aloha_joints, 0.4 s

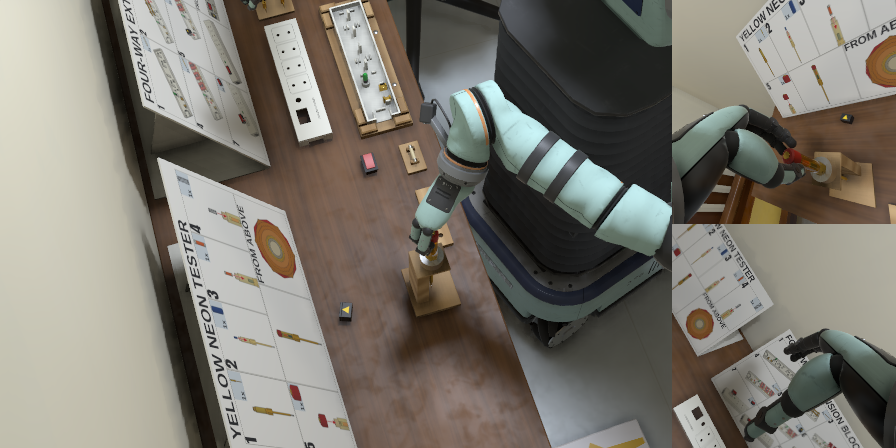R joints 122 74 -87 109 -119 89 -143, 518 -180 1167, 0 0 -100, 100 0 0, 81, tips 13 -10 103, 18 89 104, 3 90 105. L joints 78 56 -58 114 95 -125 135, 525 174 996, 0 0 -100, -92 -40 0, 20, tips 13 -23 105, 20 -55 106, 6 -56 105. Torso joints 233. Base. Camera 922 689 2380, -19 -39 -90, -82 56 -7
[1.355, 0.982, -1.007, 1.998, 1.653, -2.175, 2.354, 0.24, 0.013, -0.023, 0.105, 0.020, -0.055, 0.106, 0.006, -0.056, 0.105, 2.135, 1.290, -1.521, 1.903, -2.072, 1.552, -2.488, 1.00, 0.013, -0.010, 0.103, 0.018, 0.089, 0.104, 0.003, 0.090, 0.105, 0.233, 0.000, 0.000, 0.000]

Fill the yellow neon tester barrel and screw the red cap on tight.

[1.296, 0.998, -0.944, 2.017, 1.583, -2.082, 2.162, 0.00, 0.013, -0.035, 0.101, 0.019, -0.046, 0.103, 0.005, -0.049, 0.103, 2.135, 1.289, -1.521, 1.902, -2.072, 1.552, -2.488, 1.00, 0.013, -0.010, 0.103, 0.018, 0.089, 0.104, 0.003, 0.090, 0.105, 0.233, 0.000, 0.000, 0.000]
